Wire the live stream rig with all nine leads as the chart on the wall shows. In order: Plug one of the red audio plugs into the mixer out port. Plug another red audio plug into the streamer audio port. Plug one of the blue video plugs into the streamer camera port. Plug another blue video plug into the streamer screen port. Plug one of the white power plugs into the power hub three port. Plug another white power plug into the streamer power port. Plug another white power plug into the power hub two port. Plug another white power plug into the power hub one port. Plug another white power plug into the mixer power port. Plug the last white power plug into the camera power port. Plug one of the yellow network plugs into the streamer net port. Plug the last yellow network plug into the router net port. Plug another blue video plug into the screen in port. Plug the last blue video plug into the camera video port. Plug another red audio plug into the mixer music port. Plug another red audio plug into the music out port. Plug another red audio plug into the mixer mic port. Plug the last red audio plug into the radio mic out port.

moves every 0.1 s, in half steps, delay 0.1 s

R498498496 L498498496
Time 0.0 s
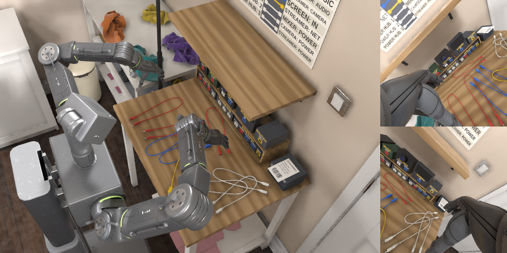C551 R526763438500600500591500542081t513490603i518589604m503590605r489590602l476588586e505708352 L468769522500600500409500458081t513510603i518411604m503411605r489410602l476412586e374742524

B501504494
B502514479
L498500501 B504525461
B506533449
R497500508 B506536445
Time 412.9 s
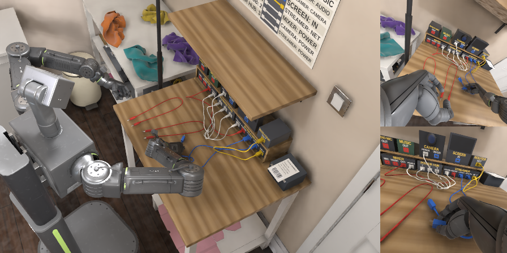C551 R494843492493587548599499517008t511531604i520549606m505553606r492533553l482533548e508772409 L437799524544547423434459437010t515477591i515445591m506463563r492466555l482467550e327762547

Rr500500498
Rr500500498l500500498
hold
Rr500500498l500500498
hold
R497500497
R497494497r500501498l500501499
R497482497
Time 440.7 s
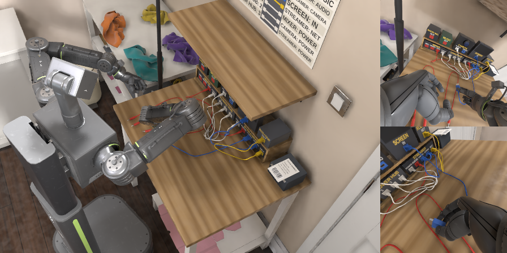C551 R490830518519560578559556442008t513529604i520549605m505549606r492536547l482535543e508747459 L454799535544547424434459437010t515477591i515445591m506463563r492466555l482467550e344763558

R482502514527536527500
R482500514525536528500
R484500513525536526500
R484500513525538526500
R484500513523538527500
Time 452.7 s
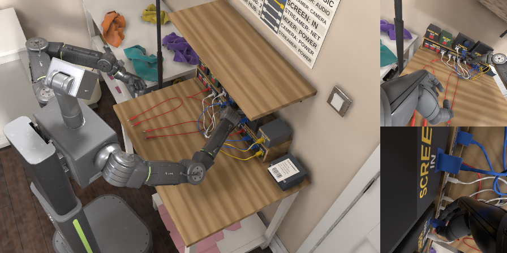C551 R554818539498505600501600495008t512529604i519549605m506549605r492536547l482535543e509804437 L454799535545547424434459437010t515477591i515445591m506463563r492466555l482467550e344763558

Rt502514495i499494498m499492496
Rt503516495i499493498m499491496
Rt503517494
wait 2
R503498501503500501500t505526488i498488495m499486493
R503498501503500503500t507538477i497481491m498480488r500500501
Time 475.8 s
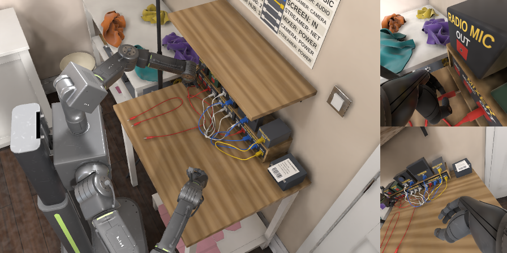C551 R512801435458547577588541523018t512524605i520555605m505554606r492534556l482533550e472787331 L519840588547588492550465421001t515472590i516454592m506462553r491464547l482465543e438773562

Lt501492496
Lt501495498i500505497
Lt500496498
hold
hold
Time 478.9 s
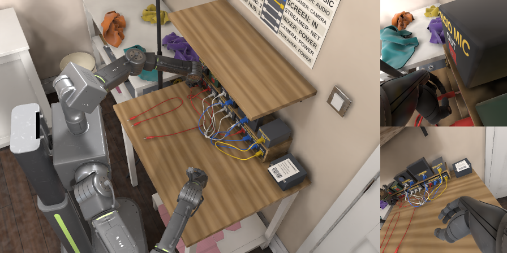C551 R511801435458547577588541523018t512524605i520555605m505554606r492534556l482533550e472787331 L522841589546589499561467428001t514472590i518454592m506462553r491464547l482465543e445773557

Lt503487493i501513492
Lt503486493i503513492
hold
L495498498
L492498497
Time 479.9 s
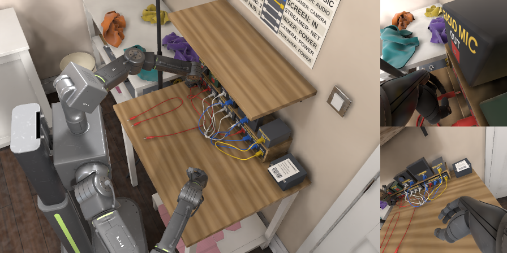C551 R512801435458547577588541523018t512524605i520555605m505554606r492534556l482533550e472787331 L521841589546589499561467428001t514472590i516454592m506462553r491464547l481465542e443773559

hold
hold
hold
L497498499504502494500
L500498500507502486500
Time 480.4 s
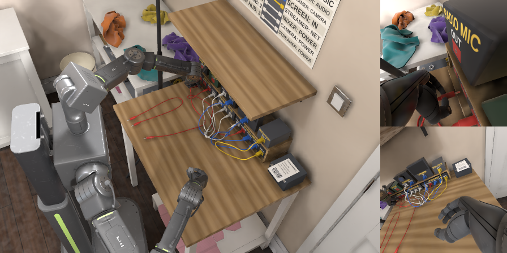C551 R512801435458547577588541523018t512524605i520555605m505554606r492534556l482533550e472787331 L521841589546589498561467428001t514472590i515454592m506462553r491464547l481465542e443773559

L500498500511504480500
L500498500512504477500
L500498500512506477500
L500498500513506479500
L500498500509504485500
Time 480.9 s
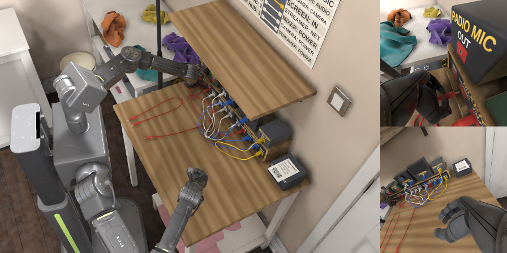C551 R512801435458547577588541523018t512524605i520555605m505554606r492534556l482533550e472787331 L522841589557582503554465424001t514472590i515454592m506462553r491464547l481465542e438773562

L500498500
L503498501
L505498502
L506498504
L505498502
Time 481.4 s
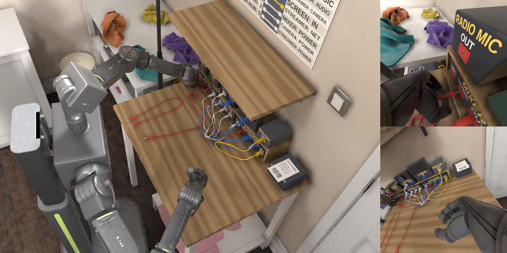C551 R512801435458547577588541523018t512524605i520555605m505554606r492534556l482533550e472787331 L523840589561579504552465422001t514472590i515454592m506462553r491464547l481465542e437774562

hold
hold
L500498500
hold
hold
L501500502t501490495i502510494l501500501
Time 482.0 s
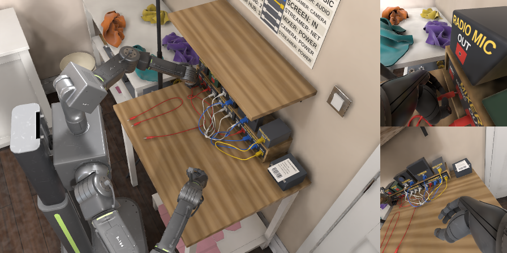C551 R512801435458547577588541523018t512524605i520555605m505554606r492534556l482533550e472787331 L523840590561579504552464422001t514472590i515454592m506462553r491464547l481465542e438774562

Lt502485493i503514491
L505500502t503482490i504516488
L508498503t504480488i504519486
L512498503t505478486i505521483
L513498505t505477484i505522481
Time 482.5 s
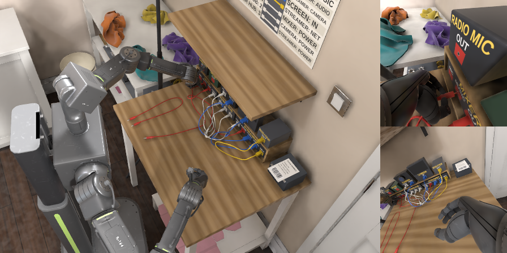C551 R511801435458547577588541523018t512524605i520555605m505554606r492534556l482533550e472787331 L524840590561579504552465422000t513471590i515454592m506462553r491464547l482465543e439774561

L515498504t506476483i506523480
L513496505
L516496506
L517498508
hold
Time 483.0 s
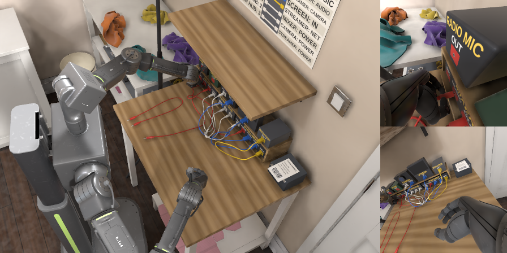C551 R511801435458547577588541523018t512524605i520555605m505554606r492534556l482533550e472787331 L526840591561579505552465422000t512470590i515453592m506462553r491464547l482465543e441775560

hold
hold
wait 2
L504498500t506480487i505521484
L501498497t505484491i504517488l500500499
L498498496t504488494i503514491e496492502
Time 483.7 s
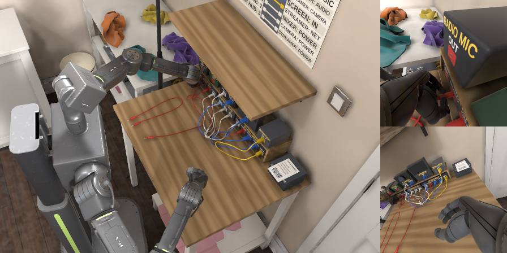C551 R511801435458547577588541523018t512524605i520555605m505554606r492534556l482533550e472787331 L526840591561579505552465422000t512470590i515453592m506462553r491464547l482465543e441775560

L496500495t504490495i502512493e501492502
L496498495t503491496i502510494
L496498495t503492496i502509494
Lt502493497i500508495
Ll500500501
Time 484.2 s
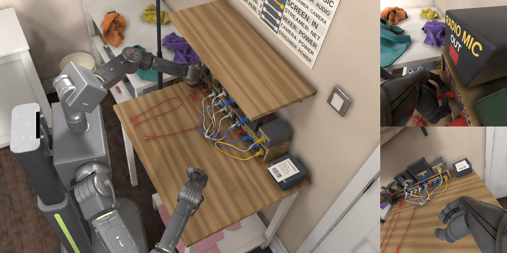C551 R512801435458547577588541523018t512524605i520555605m505554606r492534556l482533550e472786331 L526840591561579505552465422001t514471590i521453593m506462553r491464547l482465542e440773560

L498498496t501494497
Lt501495498i499507496
Lt501496498i500506497
hold
Lt501496499i501505498
Lt500499499i500502499
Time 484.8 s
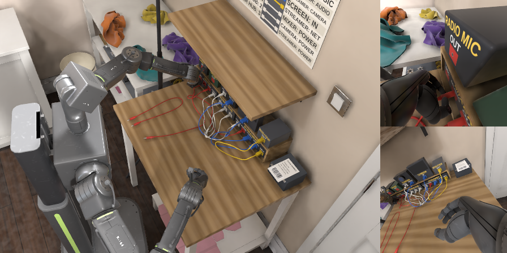C551 R512801435458547577588541523018t512524605i520555605m505554606r492534556l482533550e472786331 L526840591561579504552464422003t514472590i515452593m506462553r491464547l481465543e440773560

Lt500501500i500499500
hold
Lt500502500i500498500
Lt500502500i500498500
Lt500506500i499493499m500500501r500501501l500500501
Lt500504500i499493499m500501505r500501504l500500502
Lt500502500i499495499m500502506r500501503l500501503
Li500499500m500501506r500501505l501502505
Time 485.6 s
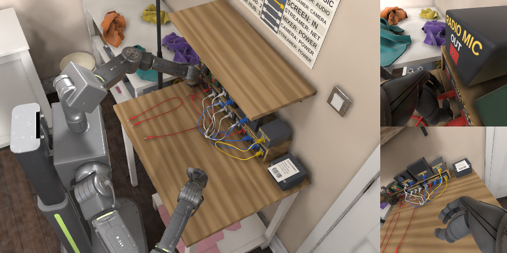C551 R512801435458547577588541523018t512524605i520555605m505554606r492534556l482533550e472786331 L526840591561579504552465422011t514477590i514445592m506463556r491465549l481465544e440773560

L497496499m500500505
L493492499r501501504l501500502
L486486497t501500500l501500501
L473472492r500500502l500500501
L457458486
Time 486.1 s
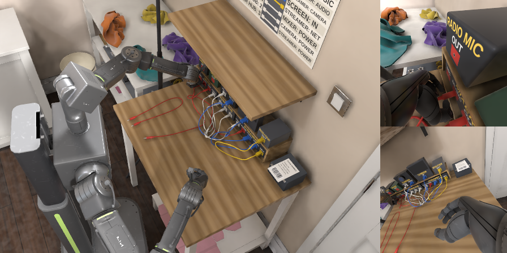C551 R512801435458547577588541523018t512524605i520555605m505554606r492534556l482533550e472786331 L524839590561579505552465422010t514477590i515445592m506463562r492466555l482467549e438772562

L436442478l500500501
L420434467
L413430459
L411434456
L425446458
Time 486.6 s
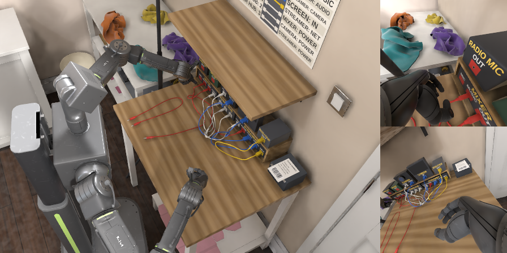C551 R512801435458547577588541523018t512524605i520555605m505554606r492534556l482533550e472786331 L512828585561579505552465422010t515477590i515445592m506463562r491466556l482467550e422767568

L443460468
L465476480
hold
hold
L497498497
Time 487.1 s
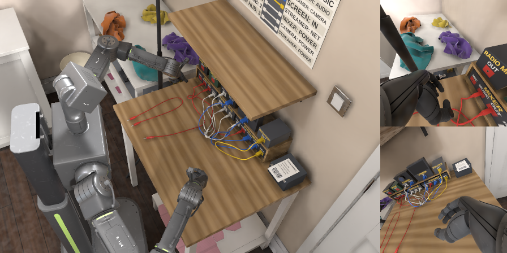C551 R512801435458547577588541523018t512524605i520555605m505554606r492534556l482533550e472786331 L503822580561579505552465422010t515477590i515445592m506463562r491466556l482467550e415766570

hold
hold
L496502491499508503500t500501500i500499499
L495508483497516508500
L490516467493532518500i500499500
L488524453490546526500
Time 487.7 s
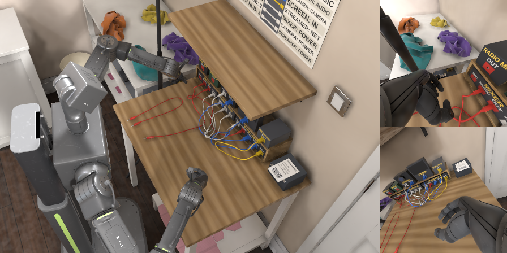C551 R512801435458547577588541523018t512524605i520555605m505554606r492534556l482533550e472786331 L502823578558581499547465419012t515478590i515444591m506463562r491466556l482467550e415766570

L485530441488560533500e504496500
L484532433485568537500e506494499
L480532428484572538500e513494499
L477528427483574536500
L473526429482576534500
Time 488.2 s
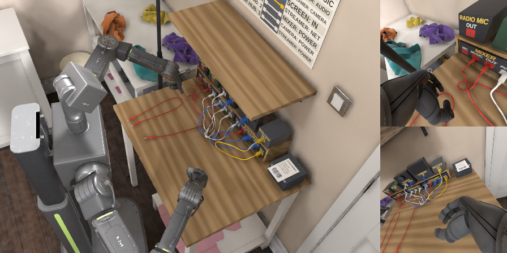C551 R512801435458547577588541523018t512524605i520555605m505554606r492534556l482533550e472787331 L498830565531591471517465408012t515478590i515443592m506463562r491466556l482467550e416765569

L472524429480578530500
L470522430480578528500
L470518430480578524500
L467516434479578522500
L465512435478578518500
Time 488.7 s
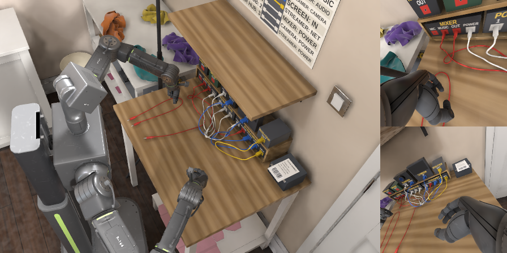C551 R512801435458547577588541523018t512524605i520555605m505554606r492534556l482533550e472787331 L492834551493588453477453415012t515478590i515443592m506463562r491466556l482467550e417766569

L464510437477578517500
L464506437476578515500
L465504439474578511500e508500499
L463502440474578509500e510500498
L463500444472578506500e508498499
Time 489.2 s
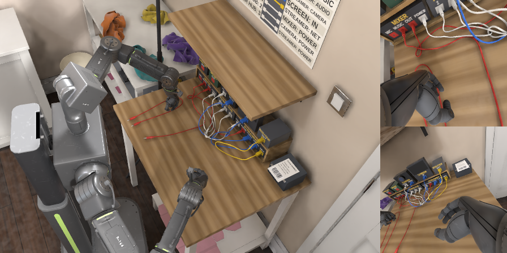C551 R512801435458547577588541523018t512524605i520555605m505554606r492534556l482533550e472786331 L484835538459578453444438445012t515478590i515443592m506463562r491466556l482467550e418767569

L463500444469578505500
L464498448468578501500
L465496450468578496500
L464494452467576495500
L465492454466574493500
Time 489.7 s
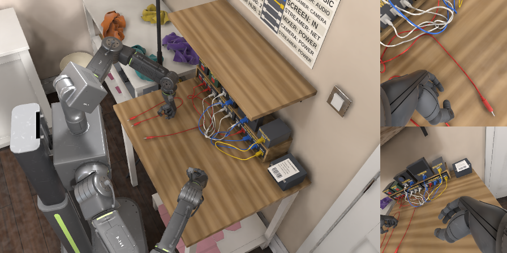C551 R512801435458547577588541523018t512524605i520555605m505554606r492534556l482533550e472786331 L476835529437570466428431493012t515478590i515443592m506463562r491466556l482467550e419768569

L467492455465574489500
L470490456463574485500
L470490456462572484500
L471490458459570481500
L471490458458570479500
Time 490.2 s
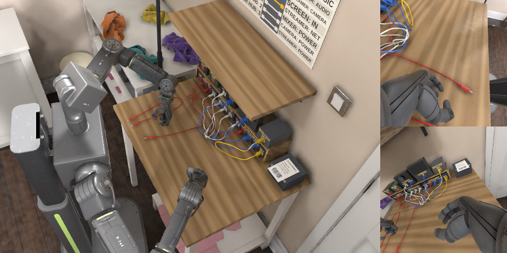C551 R512801435458547577588541523018t512524605i520555605m505554606r492534556l482533550e472786331 L470833521430569483432442545012t515478590i515443592m506463562r491466556l482467550e419770569

L474490459457568475500
L476490460457566471500e504506498
L479488461456564469500
L481488460457562466500
L483492461456558464500
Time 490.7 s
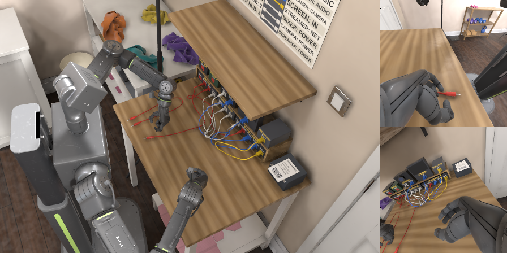C551 R512801435458547577588541523018t512524605i520555605m505554606r492534556l482533550e472786331 L466832513439579491453473584012t515478590i515443592m506463562r491466556l482467550e419771568

L486502467460550467500
L490516472467542473500
L492536482477528482500
L495550489486518489500
L498550494
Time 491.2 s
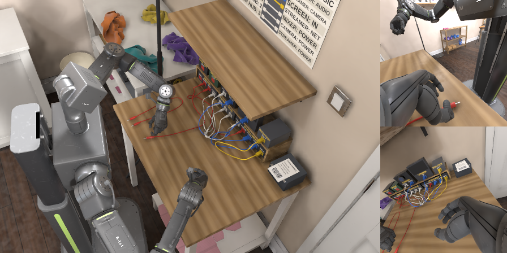C551 R512801435458547577588541523018t512524605i520555605m505554606r492534556l482533550e472786331 L465836508450586489475498597012t515478590i515443592m506463562r491466556l482467550e421775567

L497540497
L497526499499500498500
hold
hold
hold
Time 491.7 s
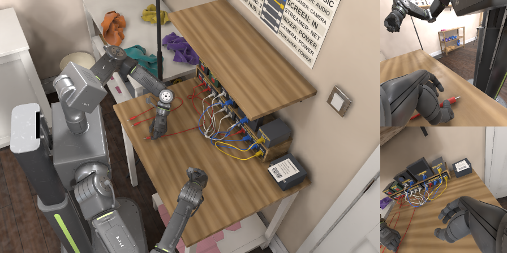C551 R512801435458547577588541523018t512524605i520555605m505554606r492534556l482533550e472786331 L465841508451586488477500597012t515478590i515443592m506463562r491466556l482467550e422778567

hold
L497508499
L498518501499502498500
L498528501
L498532501
L498530501
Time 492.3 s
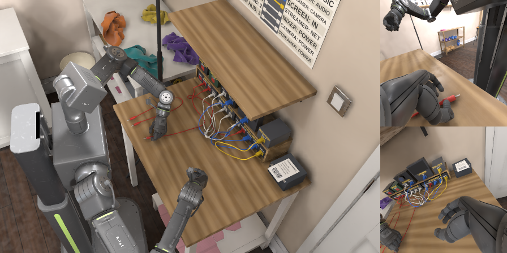C551 R512801435458547577588541523018t512524605i520555605m505554606r492534556l482533550e472786331 L465844508451587488477500597012t515478590i515443592m506463562r491466556l482467550e422779566

L497524499
hold
L497508499
hold
hold
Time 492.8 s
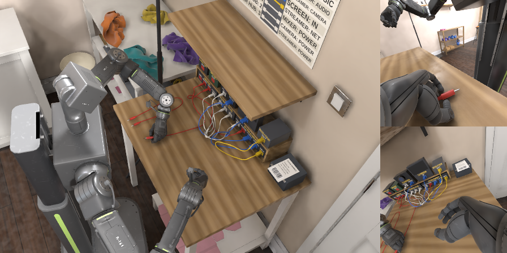C551 R512801435458547577588541523018t512524605i520555605m505554606r492534556l482533550e472786331 L465848508452587488477500597012t515478590i515444591m506463562r491466556l482467550e423781566

Lt499500501
Lt499499501i499501501
L498502501t499495501i500504501
hold
L498502501i500505500
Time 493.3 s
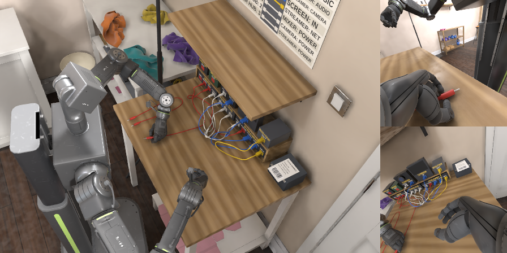C551 R512801435458547577588541523018t512524605i520555605m505554606r492534556l482533550e472786331 L465848508452587489477500597009t515476591i515446592m506463562r491466556l482467550e423781566

Li500505500
Lt499498500i501505500
Lt499498500i501505500
Lt499497500i501505500
Lt499500499i500502499
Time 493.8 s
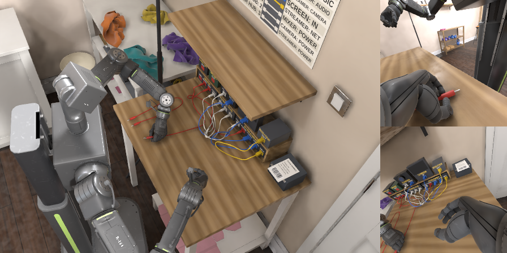C551 R512801435458547577588541523018t512524605i520555605m505554606r492534556l482533550e472786331 L465848508452587489477500597003t516473591i516452592m506463562r491466556l482467550e423781566

Lt500494497i501506497m500500499r500500498l500500499
Lt500490495i502510494m500500497l501500498
L497500499t500488495i502511494r500500497
L497496499m500500497l501500498
L497492499m500500497r500500498l500500498
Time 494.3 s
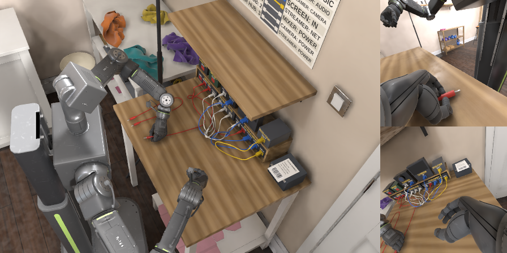C551 R512801435458547577588541523018t512524605i520555605m505554606r492534556l482533550e472786331 L465848508452587489477500597001t515472590i516454591m506463559r491466553l482467548e423781566

L497480499t501490496i502509495r500500498l500500498
L497466499t501493497i501506497m500500497r500500498l500500498
L498442501t501495498i501505498r500500498e492472508
L501422502501496502500m500500498r500500498l500499498
L503418503503490503500m500500498r500499498
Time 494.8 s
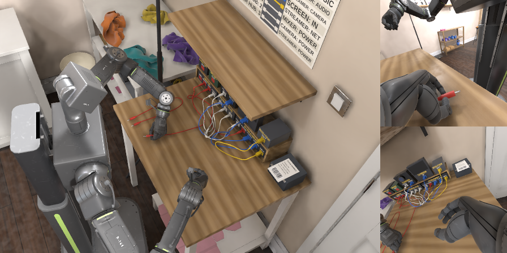C551 R512801435458547577588541523018t512524605i520555605m505554606r492534556l482533550e472786331 L465842508452587489477500597001t515472590i516454592m506463555r492466550l482467545e421777567

L507426506506480504500t500494497i501506496m500499498r500499498l500499498
L511446510511470504500t500493497i501507496
L516466513512462503500t501491496i502508495r500499499l500499499
L517482514513456505500t501490495i502509494
L520488515513454505500t501491496i501509495r500499499
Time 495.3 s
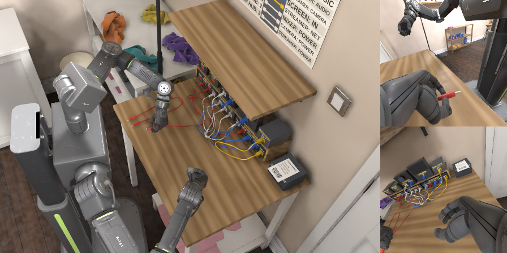C551 R512801435458547577588541523018t512524605i520555605m505554606r492534556l482533550e472786331 L467830509452587486461494592001t514472590i517454592m506462553r492465548l482465543e416772569

L521492517514452507500t501494497i500505497
L521492517514452507500t501495498i499505498r500499499
L521492517513452510500
L520492515513452510500
L520492515513450510500
